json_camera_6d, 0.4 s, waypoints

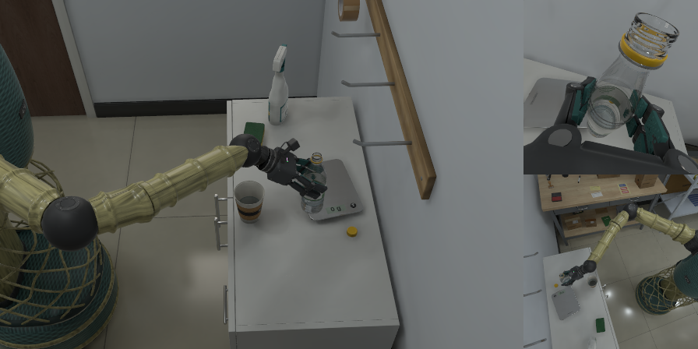R 148 18 1632, 83 35 45, 4 75 -66, 59. Camera 2291, 0 -66 -75
{"arm": {"position": [0.148, 0.018, 1.632], "rotation": [0.563, -0.565, -0.604, 0.043, 0.749, -0.661], "gripper": 0.059}}

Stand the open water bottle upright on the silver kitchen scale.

{"arm": {"position": [0.186, -0.039, 1.718], "rotation": [0.559, -0.585, -0.588, 0.091, 0.748, -0.657], "gripper": 0.057}}
